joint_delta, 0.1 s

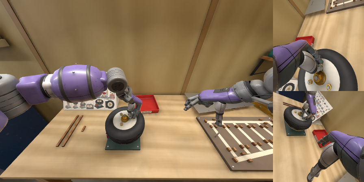R joints 48 64 -2 123 87 -87 -7, 416 -266 1070, 0 0 -100, 70 71 0, 96, tips 15 -12 123, 23 106 124, 6 106 125, -10 40 66. L joints 114 33 -93 105 80 -68 27, 472 22 996, -17 19 -97, -64 72 26, 3, tips 15 -38 125, 24 -54 126, 6 -58 125, -10 -40 61. Torso joints 456. Base. Head 0 34. Camera 163 0 1360, 83 0 -56, 0 -100 0

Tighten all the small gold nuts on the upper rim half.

R500500500501500500501500t500500500i500500500m501500500r500500500 L494506505503516506439497t502486495i498507497m500509496r500500498
